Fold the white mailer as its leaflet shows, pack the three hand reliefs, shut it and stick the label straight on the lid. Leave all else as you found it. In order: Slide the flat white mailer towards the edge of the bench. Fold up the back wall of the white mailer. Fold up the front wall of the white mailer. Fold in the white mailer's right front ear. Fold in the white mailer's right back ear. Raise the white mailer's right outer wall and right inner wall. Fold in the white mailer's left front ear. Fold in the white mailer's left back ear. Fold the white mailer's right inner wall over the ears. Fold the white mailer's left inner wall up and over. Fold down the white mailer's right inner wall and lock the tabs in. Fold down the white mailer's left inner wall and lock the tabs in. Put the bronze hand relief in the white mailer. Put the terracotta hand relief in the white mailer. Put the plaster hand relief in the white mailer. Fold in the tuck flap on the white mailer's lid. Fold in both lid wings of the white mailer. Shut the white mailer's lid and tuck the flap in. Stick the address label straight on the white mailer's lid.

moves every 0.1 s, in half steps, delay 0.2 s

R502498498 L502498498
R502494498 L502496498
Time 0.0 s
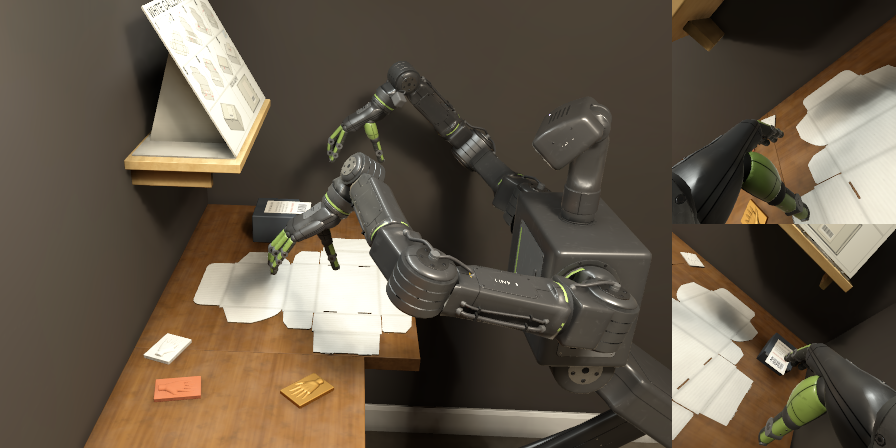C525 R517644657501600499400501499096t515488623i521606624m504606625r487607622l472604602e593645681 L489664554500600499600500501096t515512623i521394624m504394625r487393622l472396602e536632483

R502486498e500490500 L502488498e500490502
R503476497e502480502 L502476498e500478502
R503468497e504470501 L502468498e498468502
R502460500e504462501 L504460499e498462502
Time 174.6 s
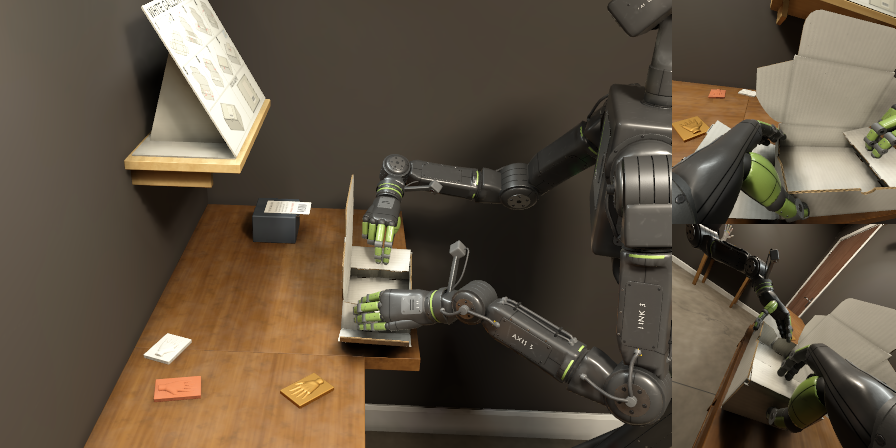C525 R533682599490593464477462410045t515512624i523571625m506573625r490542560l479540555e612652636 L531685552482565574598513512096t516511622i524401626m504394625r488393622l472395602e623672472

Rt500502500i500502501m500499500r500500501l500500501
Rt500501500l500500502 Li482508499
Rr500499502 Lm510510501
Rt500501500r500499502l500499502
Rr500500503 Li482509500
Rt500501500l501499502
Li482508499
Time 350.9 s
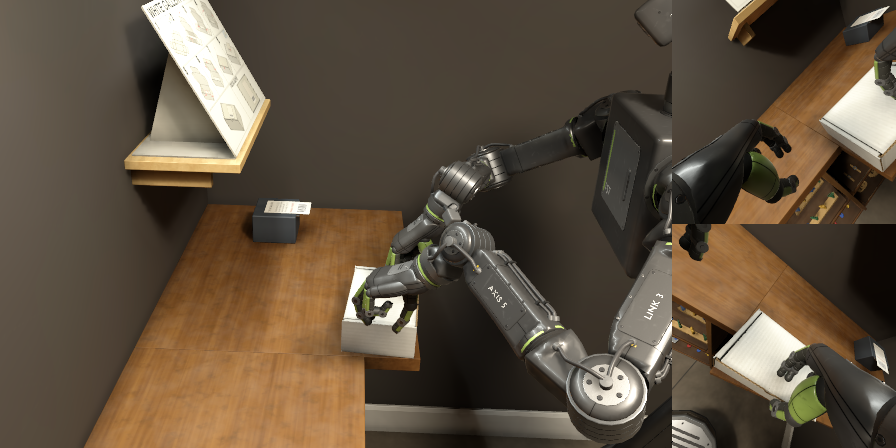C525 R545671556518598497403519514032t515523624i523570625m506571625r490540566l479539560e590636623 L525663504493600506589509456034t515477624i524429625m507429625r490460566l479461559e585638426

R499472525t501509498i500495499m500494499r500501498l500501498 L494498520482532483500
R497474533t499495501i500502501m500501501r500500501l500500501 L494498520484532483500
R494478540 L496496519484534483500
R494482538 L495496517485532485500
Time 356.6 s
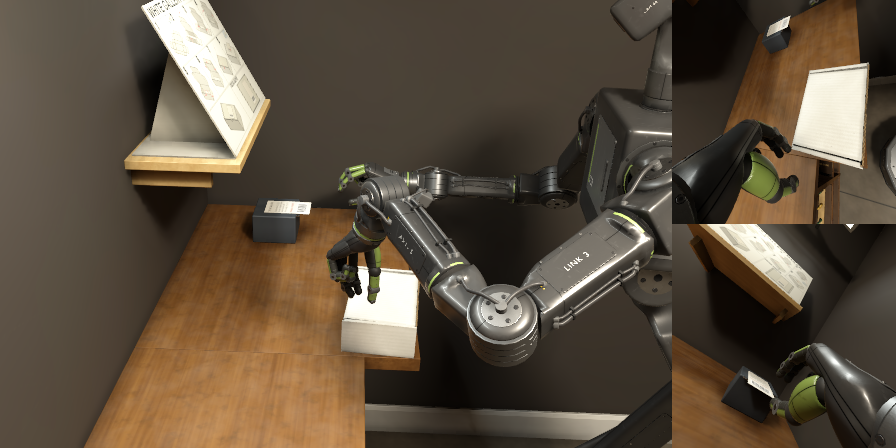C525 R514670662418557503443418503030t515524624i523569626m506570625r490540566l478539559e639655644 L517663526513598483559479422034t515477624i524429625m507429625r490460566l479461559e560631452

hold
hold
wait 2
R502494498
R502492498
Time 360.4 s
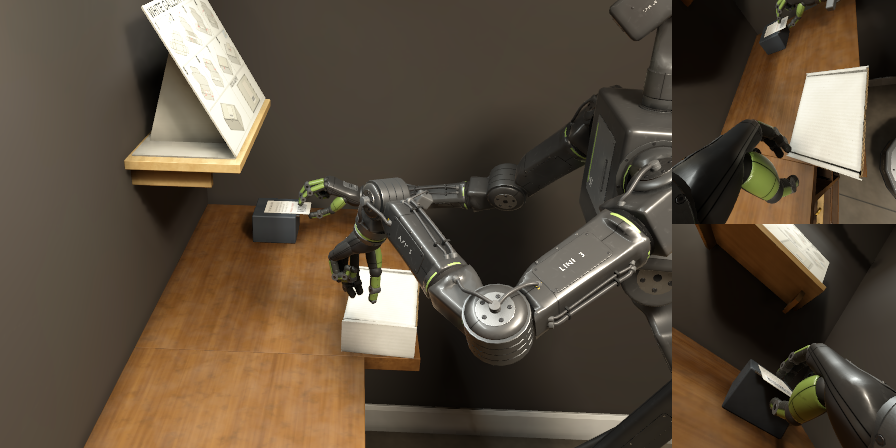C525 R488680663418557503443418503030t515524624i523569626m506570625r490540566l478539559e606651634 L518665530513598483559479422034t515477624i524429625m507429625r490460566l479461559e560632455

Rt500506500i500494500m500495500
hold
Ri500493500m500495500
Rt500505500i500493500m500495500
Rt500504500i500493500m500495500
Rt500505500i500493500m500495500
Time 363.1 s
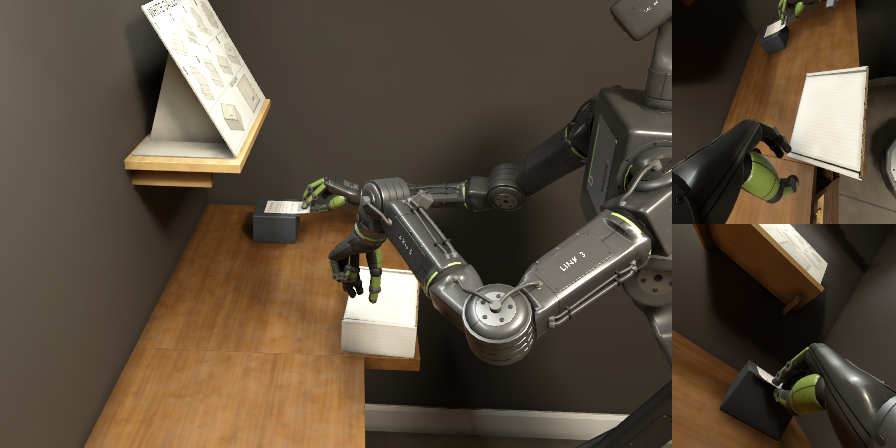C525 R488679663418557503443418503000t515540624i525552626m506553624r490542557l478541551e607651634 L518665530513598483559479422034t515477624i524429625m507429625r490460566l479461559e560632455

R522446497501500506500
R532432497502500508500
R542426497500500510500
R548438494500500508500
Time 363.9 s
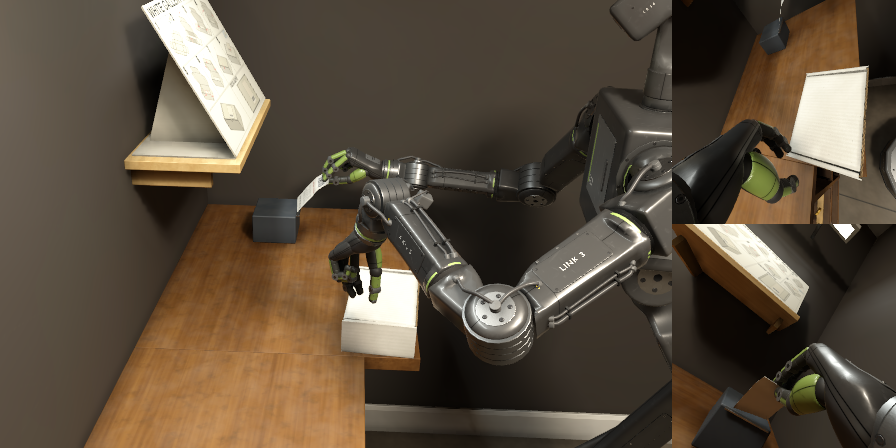C525 R503658661414551504449414502000t515541623i524550625m506553624r490542556l478542551e630654644 L518665530513598483559479422034t515477624i524429625m507429625r490460566l479461559e560632455

R565490429500502502500
R569492412500504502500
R572492397500506500500
R576492384500506500500
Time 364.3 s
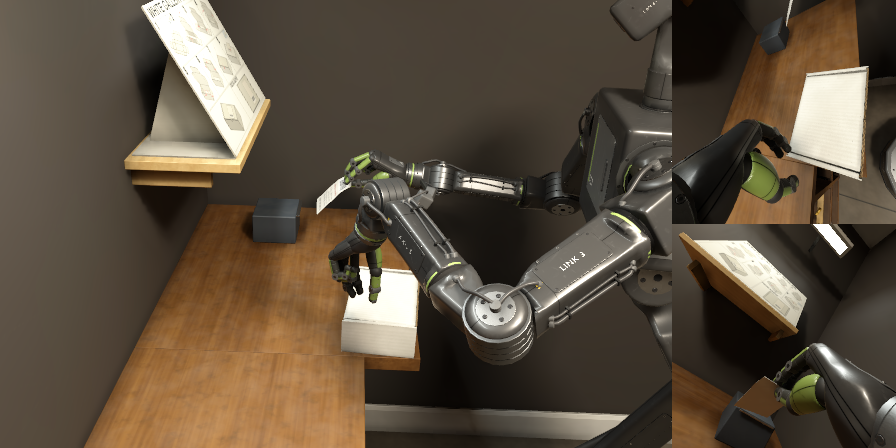C525 R518656646414550506450413504000t515541623i524550625m506553624r490542556l478542551e646660638 L518665530513598483559479422034t515477624i524429625m507429625r490460566l479461559e560632455

R579494371500504502500
R584496357500504502500e574534388
R583496360500506500500t502511497r500501499e574524374
R551494414e545512413
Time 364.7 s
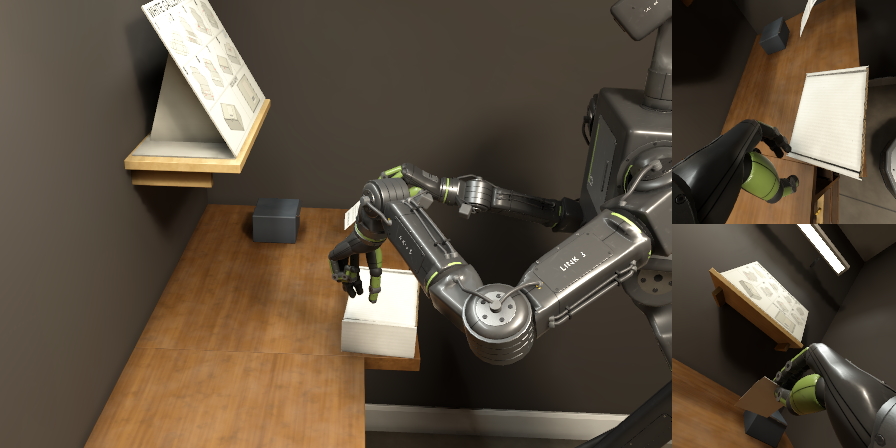C525 R536656619414550510450413506000t515541623i524550625m506553624r490542556l478542551e663668618 L518665530513598483559479422034t515477624i524429625m507429625r490460566l479461559e560632455

R516496470e512504471
Re498500502
hold
hold
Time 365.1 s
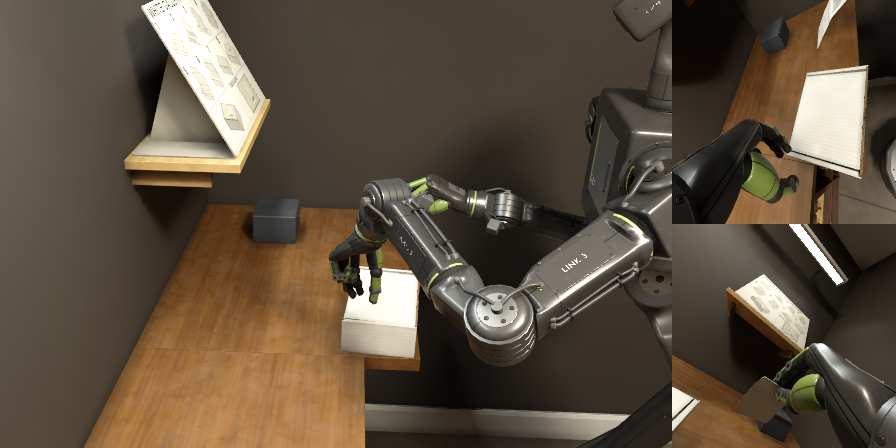C525 R542655608414550512450414507000t515541624i524550625m506553624r490543556l478542551e669669607 L518665530513598483559479422034t515477624i524429625m507429625r490460566l479461559e560632455

R502498500
hold
Re500498508
Re499494523
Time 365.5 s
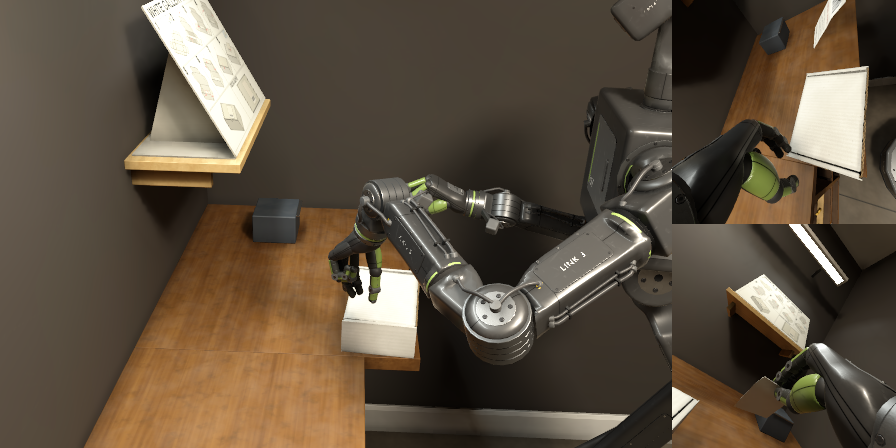C525 R542655608414550512450414507000t515541624i524550625m506553624r490543556l478542551e669669607 L518665530513598483559479422034t515477624i524429625m507429625r490460566l479461559e560632455

Re498492537
Re497488546
Re495484552
Re492480557
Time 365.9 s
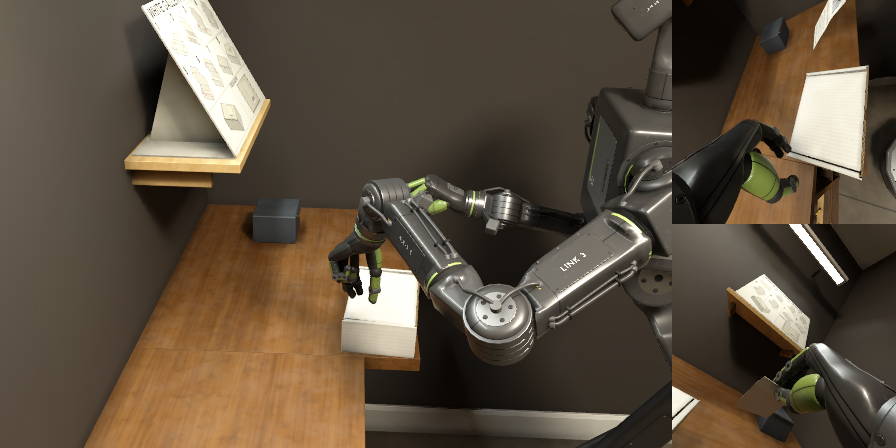C525 R542655608414550512450414507000t515541624i524550625m506553624r490543556l478542551e669667614 L518665530513598483559479422034t515477624i524429625m507429625r490460566l479461559e560632455

Rt503511496i497492497e489478564
Re483474567
R495498456498502500500e468500521
R484500385492506502500e451544433
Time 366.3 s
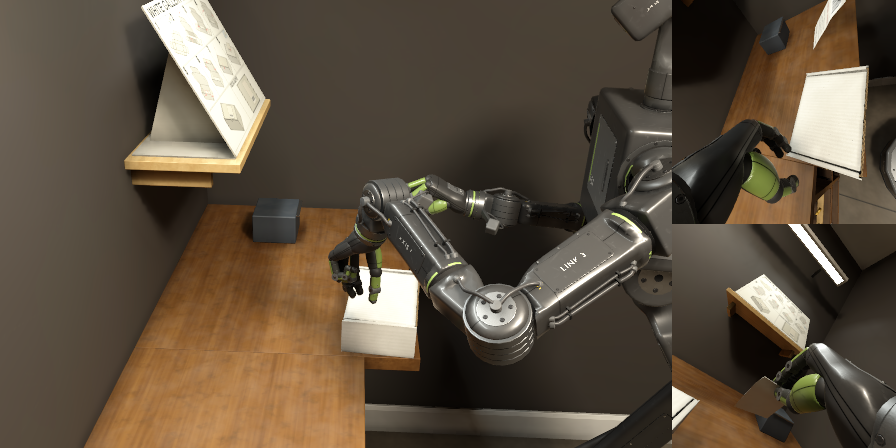C525 R542655608414550512450414507000t515541624i524550626m506553624r490543556l478542551e666662628 L518665530513598483559479422034t515477624i524429625m507429625r490460566l479461559e560632455

R480500347490508502500e445562377
R480498349492508502500e450550371
R483500371492506502500e443528414
R487502399492502502500e435512463
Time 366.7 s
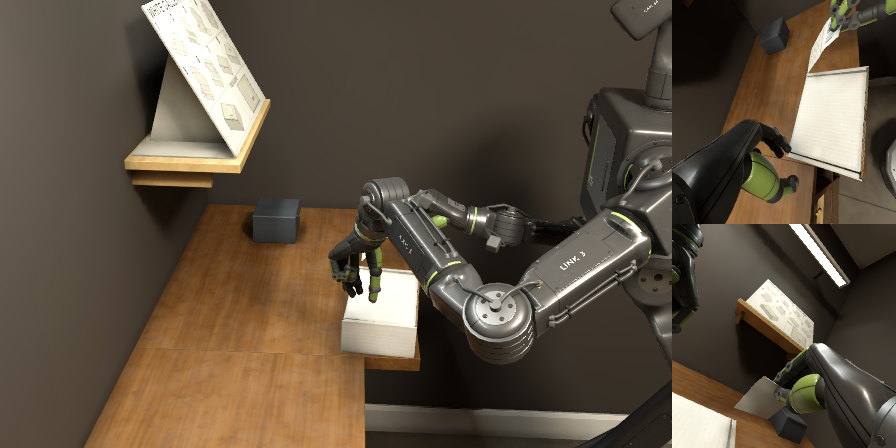C525 R538656580415550514452414515000t515541624i524550626m506553624r490543556l478542551e656672607 L518665530513598483559479422034t515477624i524429625m507429625r490460566l479461559e560632455

R491506430494502501500e446506487
R496510460e466502493
R502514481e485500499
R505520493
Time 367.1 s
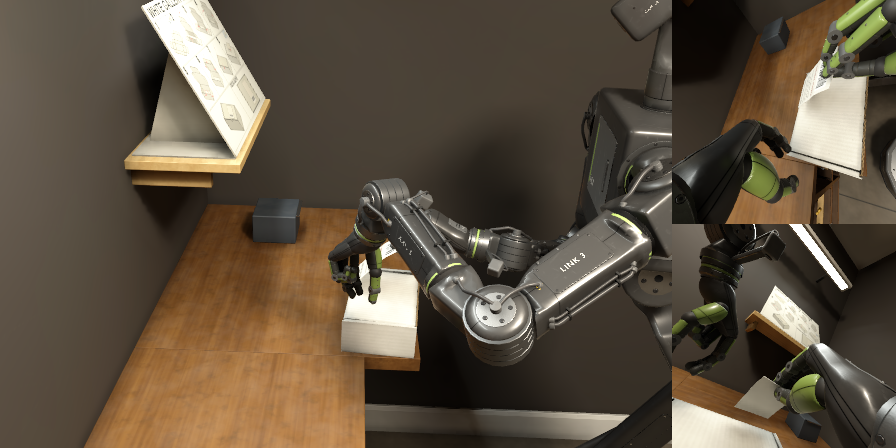C525 R536658563415550514453414519000t515541624i524550626m506553624r490543556l478542551e645674601 L518665530513598483559479422034t515477624i524429625m507429625r490460566l479461559e560632455

R506524499
R506526501
R509528502
R512526499
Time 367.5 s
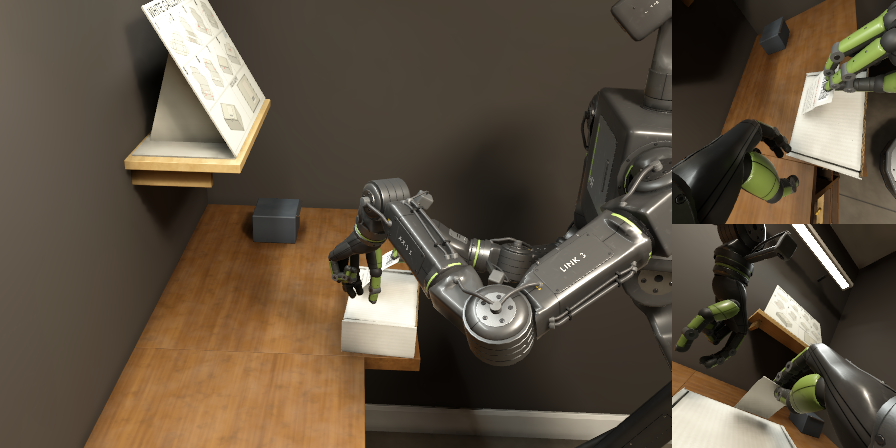C525 R536663562415550514453414519000t515541624i524550626m506553624r490543556l478542551e645674602 L518665530513598484559479422034t515477624i524429625m507429625r490460566l479461559e560632455

R514526499 L503498503
R514524499 L504498507
R514526499 L507502525
R514526499 L512506549
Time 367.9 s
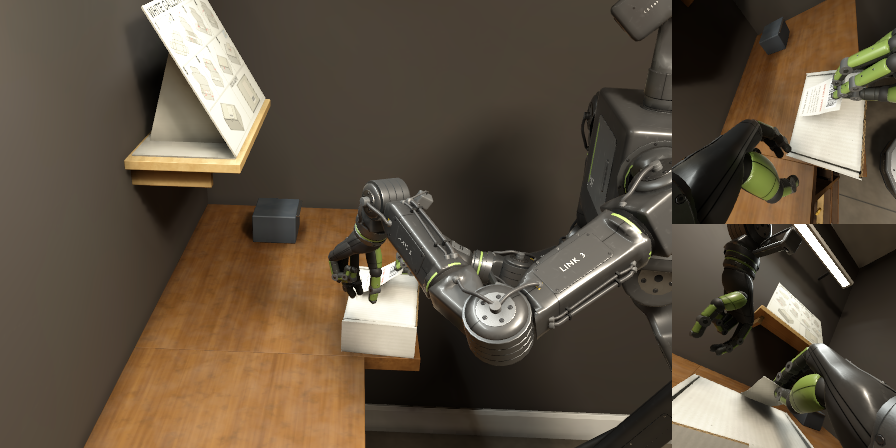C525 R539669561415550513453414519000t515541624i524550626m506553624r490543556l478542551e648674603 L518665531513598484559479422034t515477624i524429625m507429625r490460566l479461559e560632455

R513520501 L517508570
R509512502 L520512584
L522516585
R502500500 L520518575
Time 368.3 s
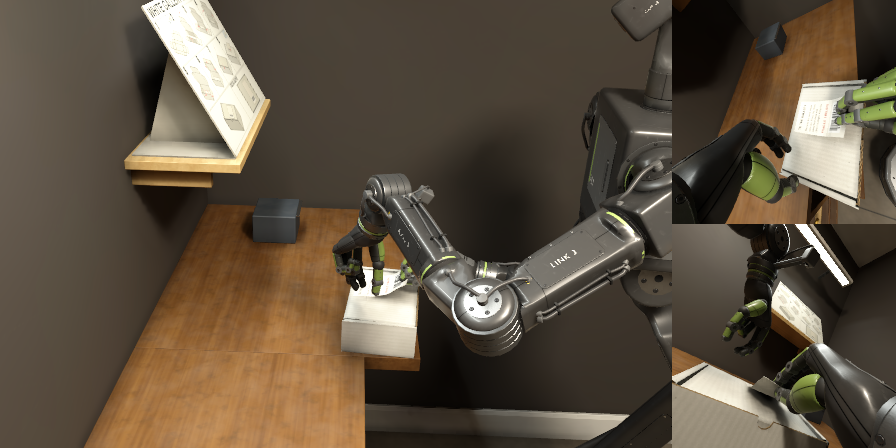C525 R541674561415550514453414519000t515541624i524550626m506553624r490543556l478542551e649674604 L521668545513598483559479422034t515477624i524429625m507429625r490460566l479461559e557634467

L516522554
L508524527
L504530509
L502536502
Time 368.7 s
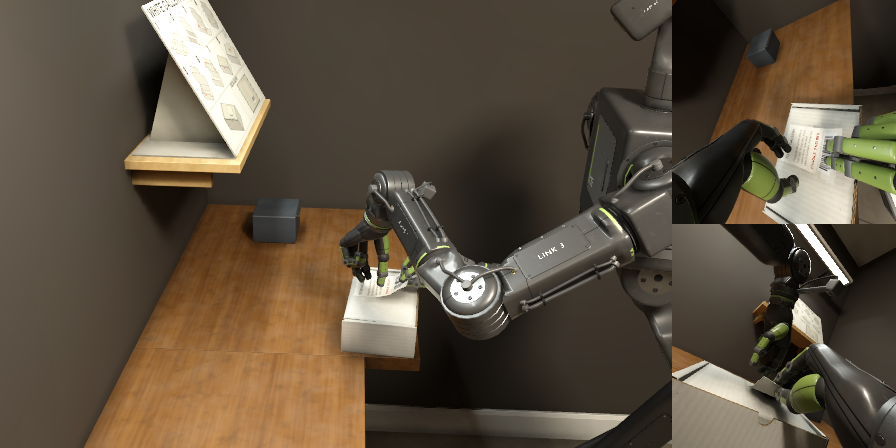C525 R541674561415550513452414519000t515541624i524550626m506553624r490543556l478542551e649674604 L523673557512598483559479422034t515477624i524429625m507429625r490460566l479461559e557637476

L502528500
hold
hold
Li500498500
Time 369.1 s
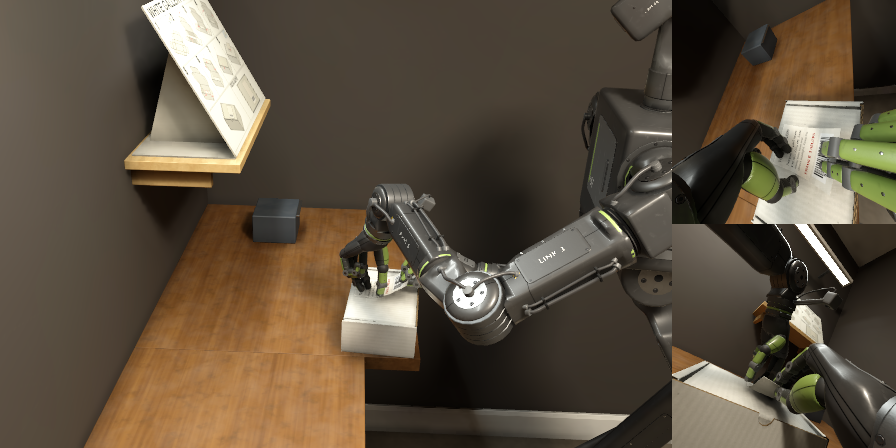C525 R541674561415550513452414519000t515541624i524550626m506553624r490543556l478542551e649674604 L523678557512598484559480422033t515477624i524430625m507429625r490460566l479461559e558639477

hold
Lm499499501
Li500497501
R500498500
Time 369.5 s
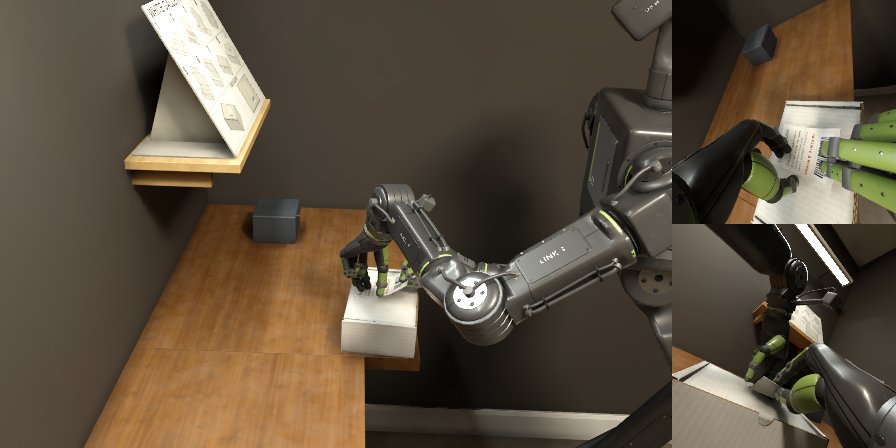C525 R541674561415550513452414519000t515541624i524550626m506553624r490543556l478542551e649674604 L523678557512598484559480422033t515477624i524430625m506429625r490460566l479461559e558639477

Li500497501m500498501
L502504498
Li500496501
Rt502508497i498495498m500497498
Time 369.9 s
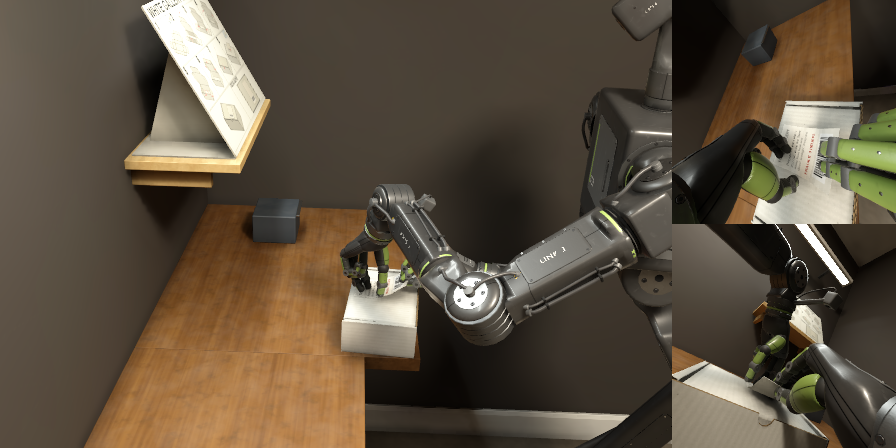C525 R541674561415550513452414519000t515541624i524550626m506553624r490543556l478542551e649674604 L523678558512598484559480421033t515477624i523430625m506429625r490460566l479461559e558639477

R500494502t501502499i500498499m500499499
R498488502t500499500i500501500m500501500
R497488503t500497500i500505500m500503500 Li500495501m501498501
R497492503t500495500i500506500m500506500r500500501
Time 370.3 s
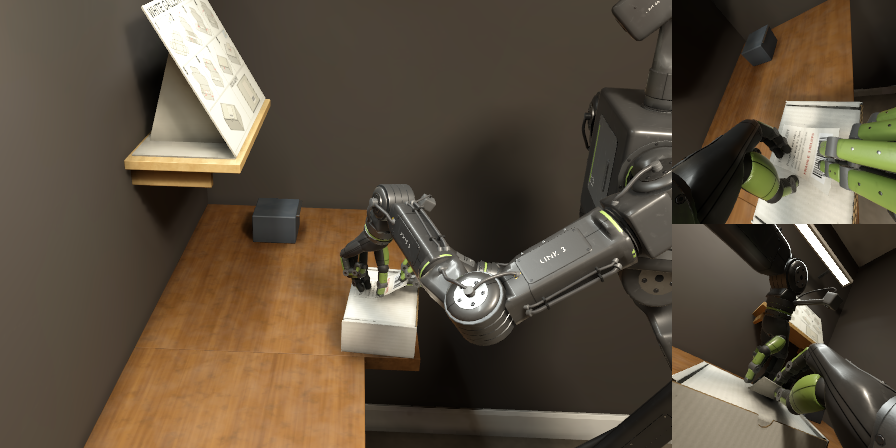C525 R541673561415550513452414519000t515540624i524551626m507554624r490543556l478542551e649674604 L523678558512598484559480421033t515477624i523430625m506429625r490460566l479461559e558639477

R497496503t500485500i500516501m500512501r500499502l500499501 Lm501497501
R495496503t499484500i500513500r500498506l501498505 Li501494501
R492500502t499486500i500508500r500499504l501497505
R490504502t500491500r500499506l501498506
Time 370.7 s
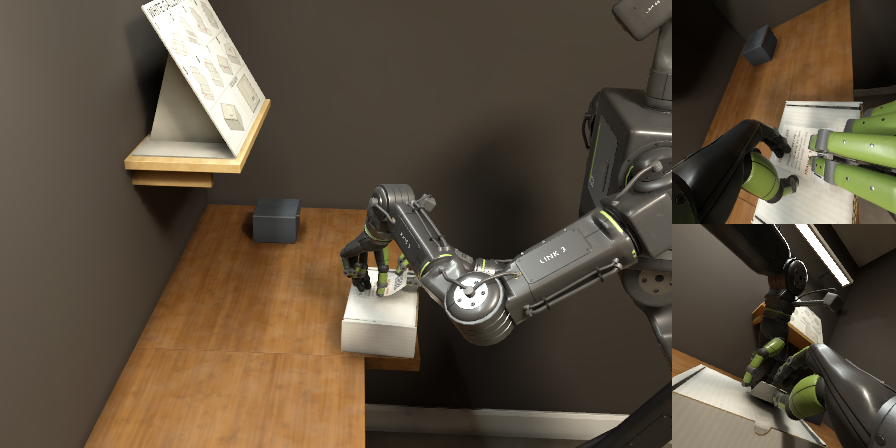C525 R540672562415550513453414519022t515528624i524565626m507565625r490542558l478541552e648674604 L523678557512598484559480421033t515477624i523430625m507429625r490460566l479461559e558639477

R488506502r500499505l500500503
R486510503t501497501l500500503
R482510502t501497501r500500502 Li501494501m500497501
R480506502r500500501
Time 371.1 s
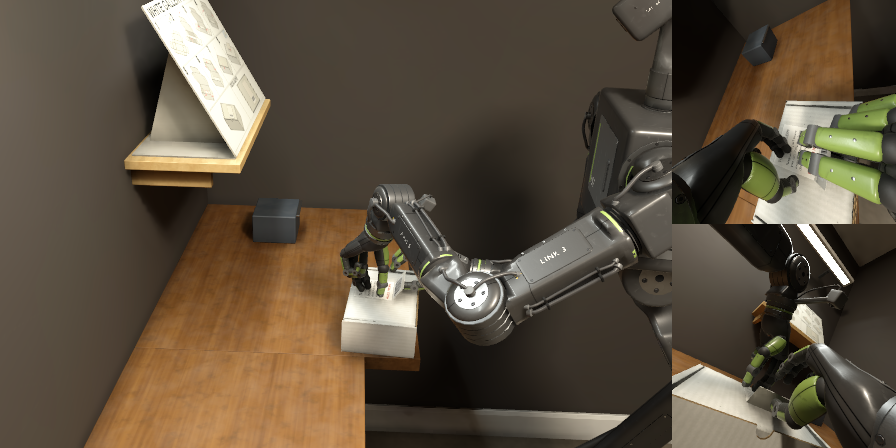C525 R537673562414550513453414519027t515525623i524566626m507566625r490540565l478539558e646674603 L523678557512598484559480422034t515477624i524429626m507428625r490460566l479461559e558639477

R486504501l501500501
R494506501t500492502 Lm499498500
R500504500
R506504499
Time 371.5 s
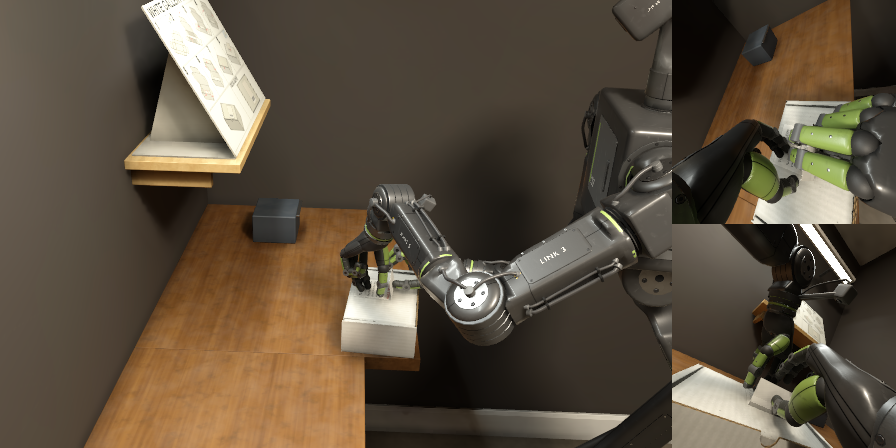C525 R534673563414550514453414520024t515528623i524566626m507566625r490540566l479539559e644674603 L523678557512598484559480422034t515477624i524429626m507428625r490460566l479461559e558639477

R516502497t500491503
R528502496t500496502 Li501493500m500499501
R538498494t500504500
R540498494t500507499
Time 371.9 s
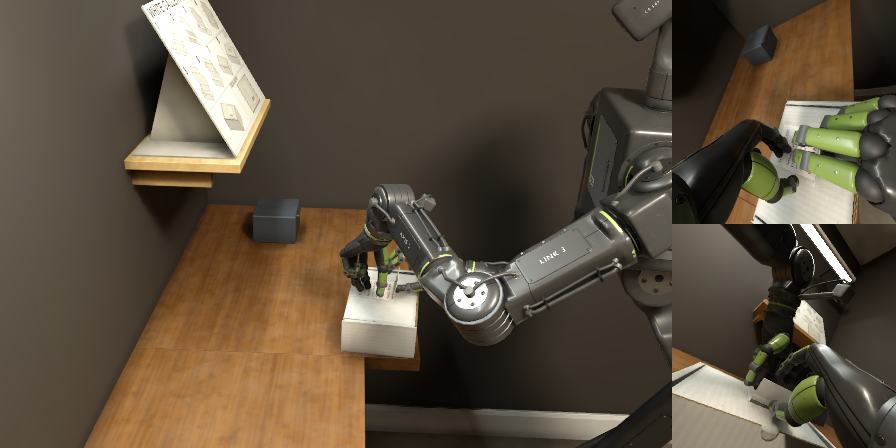C525 R537674562415550513452414519032t515520626i524566626m507566625r490540566l479539559e646674603 L523678557512598484559480422034t515477624i524429625m506428625r490460566l479461559e558639477

R526498497 Lm501499501
Rt500503499
hold
R500500500 Li500496501
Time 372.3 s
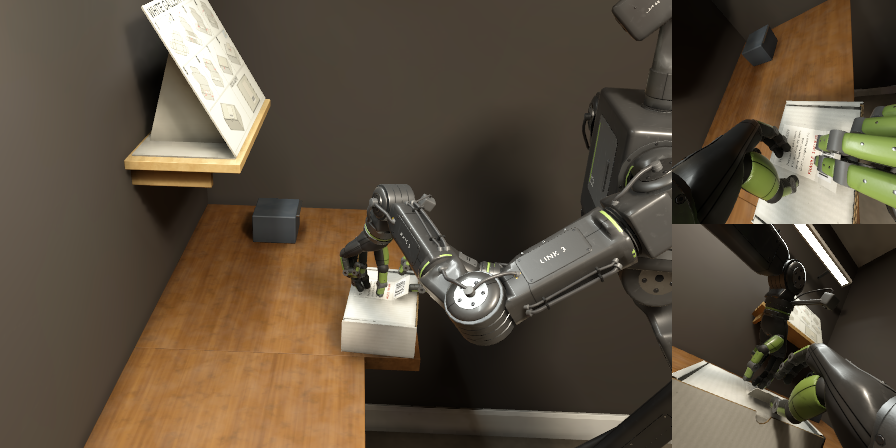C525 R542674562415550513453414519025t515527625i524566626m507566625r490540566l479539559e650674604 L523678557512598484559480422035t515477624i524427625m506428625r490460566l479461559e558639477

R504498501
R521496502 L504504499
R534492505 Li500497501
R532486518 L506504501
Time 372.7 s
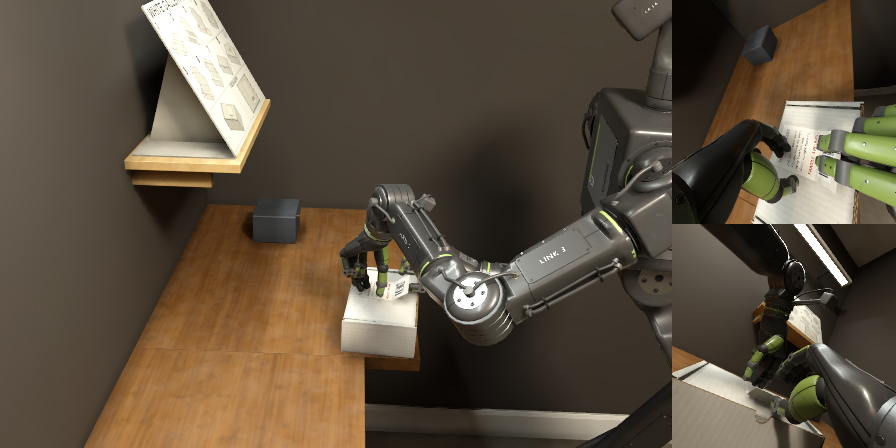C525 R544674562415550513452414519025t515527624i524566626m507566625r490540566l479539559e652673604 L523678558512598484559480422035t515477624i524427625m506429625r490460566l479461559e558639477

R524480538 L509504504i500497501
R519474570e522480565 L514504509
R515472591 L519504512i501498501m500499500
R506472585502498500500 L525504519
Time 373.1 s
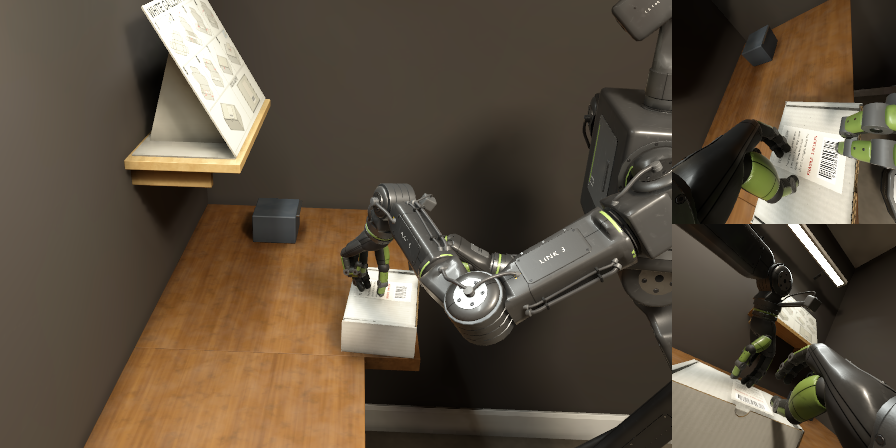C525 R550670571415550513452414519025t515527624i524566626m507566625r490540566l479539559e658670613 L524678558512598484559480422035t515477624i523427626m507428626r490460566l479461559e558639477

R496476568504498499500 L531504520
R484480561506496501500 L541506510
R475482554508494500500 L551506497
R472482549510494498500 L563508491m500501500
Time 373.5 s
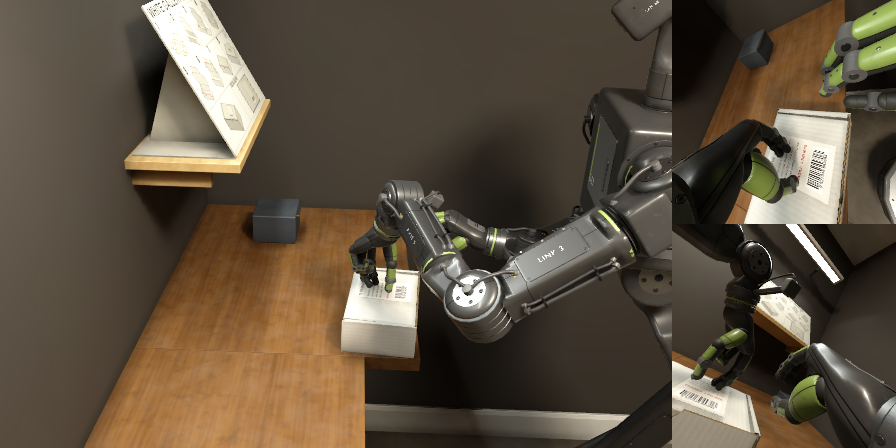C525 R548665587414550513452414516025t515527624i524566626m507566625r490540566l479539559e659664628 L530678562512598484559480422035t515477624i523428626m507428626r490460566l479461559e559641479

R474484540510494498500 L571508487
R481490526508496500500 L560508485i501499500
R489494515504498501500 L541508483e507506484
R495496505 L520508467i501500500
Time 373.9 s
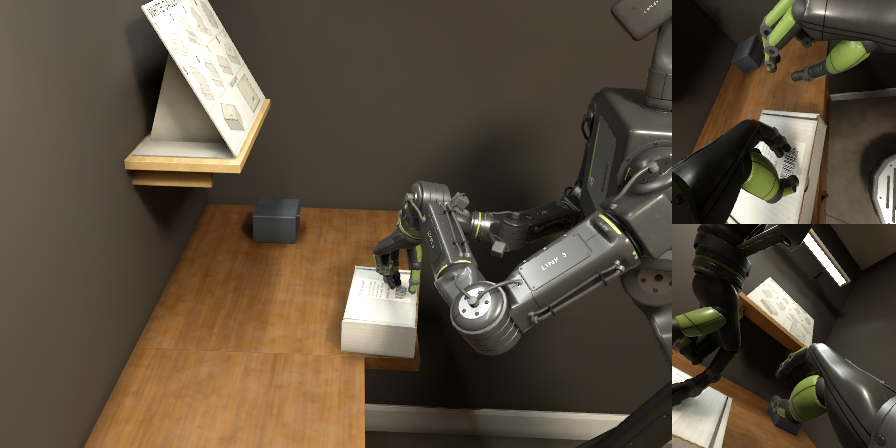C525 R542662596414550512451413508025t515527624i524566626m507566625r490540566l479539559e656660637 L542678561511598485559481422035t515477624i524427626m507428626r490460566l479461559e562644476

L503506454i501501500
L490506461
L477506478i500502500
L452504494i499501500
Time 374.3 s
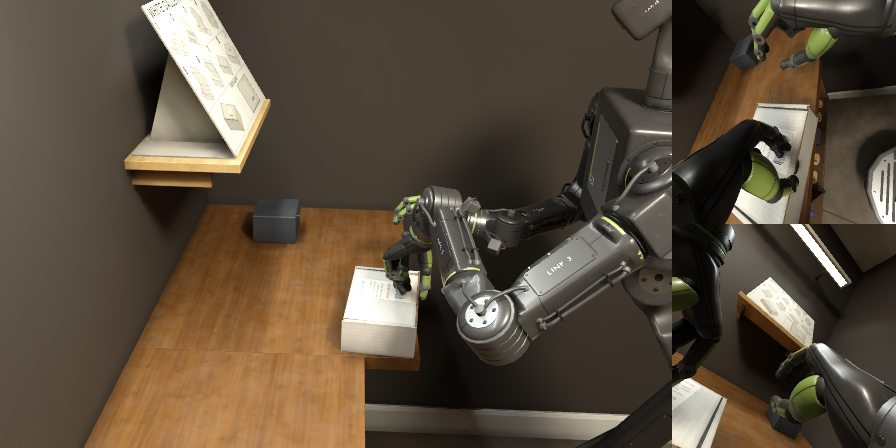C525 R542662597414550512451413507025t515527624i524566626m507566625r490540566l479539559e655659637 L544678555512598485558481421035t515477624i525427626m507429626r490460566l479461559e563644470

L429502503i499500500
L424502508i499498500
L428498507i500496500
L453492502i500495501m500496501
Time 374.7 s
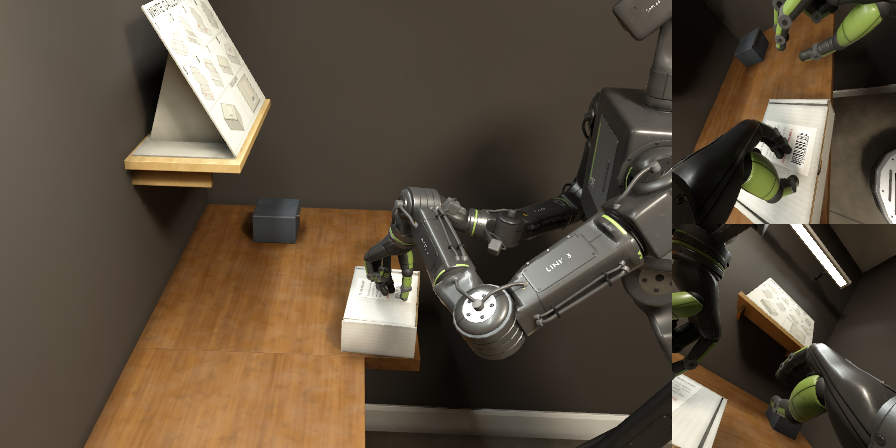C525 R542662597414550512451413507025t515527624i524566626m507566625r490540566l479539559e655659637 L531678556512598484558480421031t515477624i524432625m506431625r490460566l479461559e560641473

L481482496i500495501
L495466487
L499450478i500501500m499500500
L502442463m500501500
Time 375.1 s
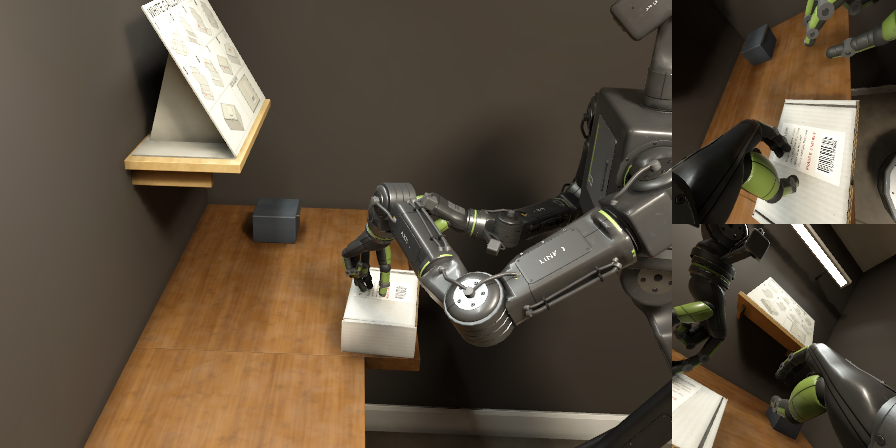C525 R541662597414550512451413507025t515527624i524566626m507566625r490540566l479539559e655659637 L524675555512598483559479422035t515477624i524427626m507427625r490460566l479461559e558638474

L503438446
L505432427
L504436423
L504460450
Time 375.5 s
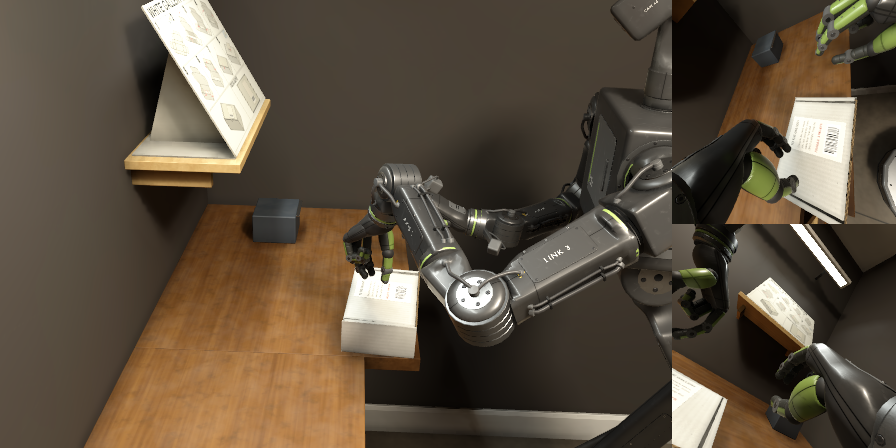C525 R542662597414550512451413507025t515527624i524566626m507566625r490540566l479539559e655659637 L525662544512598484559480422034t515477624i524428626m506428625r490460566l479461559e557633465

L503486485
hold
hold
hold
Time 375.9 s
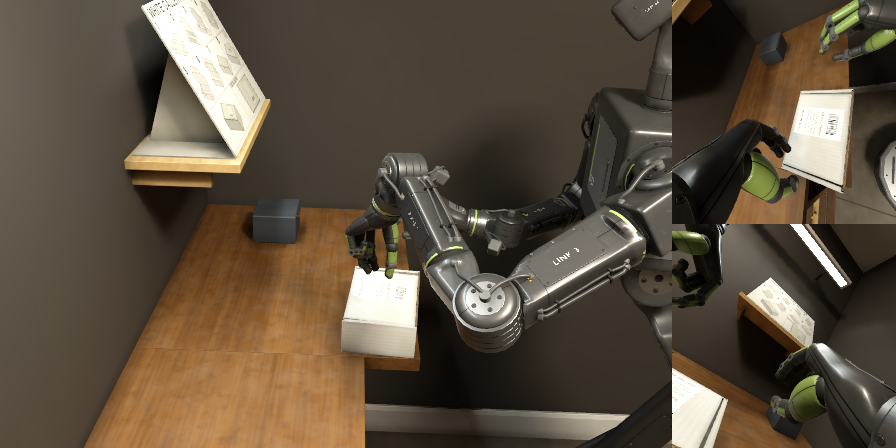C525 R542662597414550512451413507025t515527624i524566626m507566625r490540566l479539559e655659637 L525656538512598484559479422034t515477624i524429626m506428625r490460566l479461559e557631461

hold
hold
R503498497
hold
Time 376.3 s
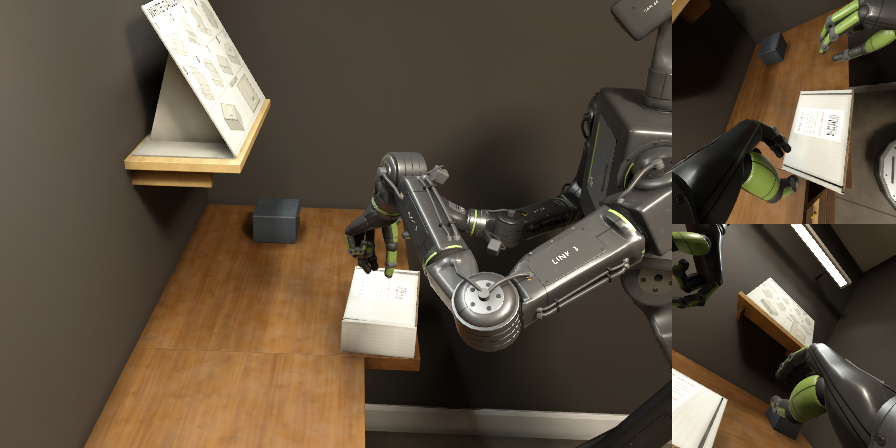C525 R542662597414550512451413507025t515527624i524566626m507566625r490540566l479539559e655659637 L525656538512598483559479422034t515477624i524429626m506428625r490460566l479461559e557631461

R502498498
hold
hold
hold
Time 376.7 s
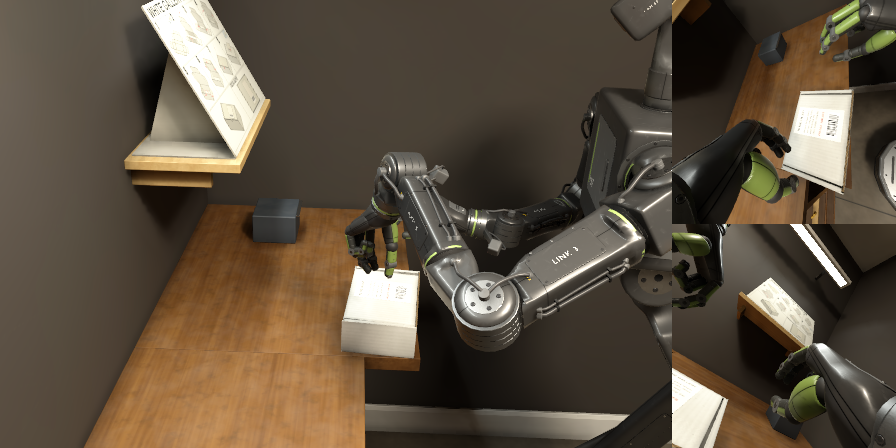C525 R542662597414550512451413507025t515527624i524566626m507566625r490540566l479539559e655659637 L525656538512598483559479422034t515477624i524429626m506428625r490460566l479461559e557631461

hold
hold
hold
hold
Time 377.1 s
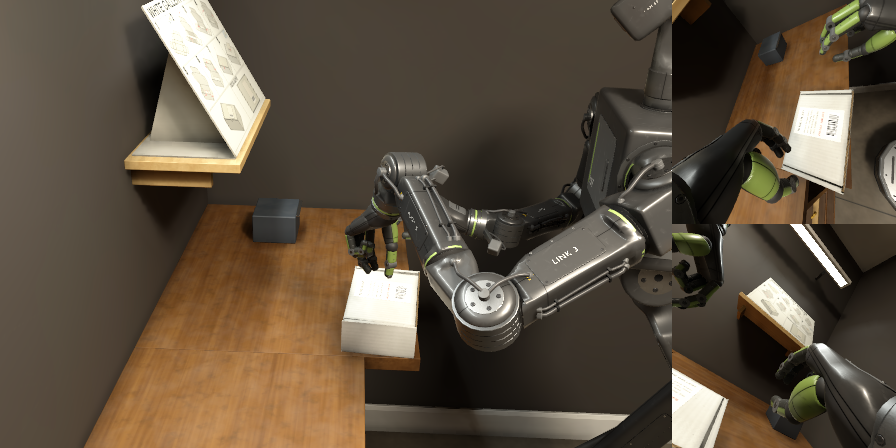C525 R542662597414550512451413507025t515527624i524566626m507566625r490540566l479539559e655659637 L525656538512598483559479422034t515477624i524429626m506428625r490460566l479461559e557631461

done
